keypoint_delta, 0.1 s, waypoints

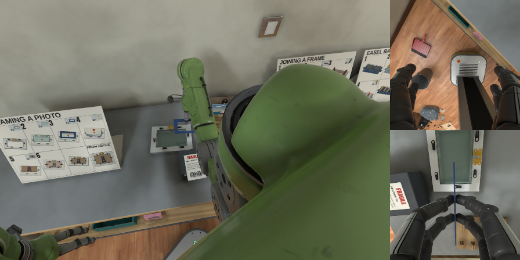R -21 663 524, -2 100 -8, -8 7 99, 0, tips 18 -7 146, 18 7 147, -18 7 146, -18 -7 146. L -352 602 5, 0 100 0, 67 0 75, 126, tips 18 74 147, 18 -74 147, -18 -74 147, -18 74 147. Base. Head -48 55. Camera 807, 0 82 57, 100 0 0

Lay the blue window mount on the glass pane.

R451502480499499494498500503t500509496i500486494m500488495r500512495 L500500500500499501500500501 B500500500 E501500
